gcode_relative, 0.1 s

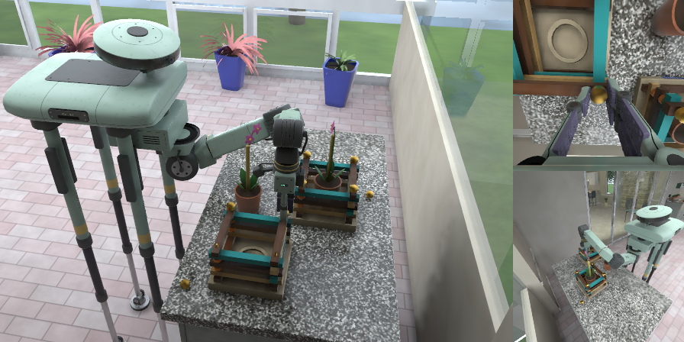R 602 -278 159, 0 0 -100, -1 100 0, 24. Base. Camera 678 -1199 967, -13 80 -59, 99 16 0

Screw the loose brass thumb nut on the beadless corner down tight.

G91 G1 X-0.4 Y0.2 Z0.0 A0.0 B0.0 C-11.7 S18.2
